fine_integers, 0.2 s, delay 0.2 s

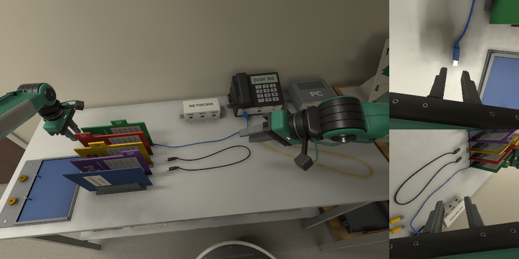R 467 -19 199, 33 67 -66, 0 70 71, 36. L 642 589 55, 1 0 -100, -100 7 -1, 26. Base. Camera 178 134 643, 59 -1 -80, -8 -100 -5
46681,-1907,19942,1883,26027,10917,3580,64198,58918,5470,-21387,22930,-47,2580,0,0,0

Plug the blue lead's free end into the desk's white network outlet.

46677,-1909,19945,1885,26027,10917,3580,64196,58746,2787,-22426,21940,-50,2580,0,3,0
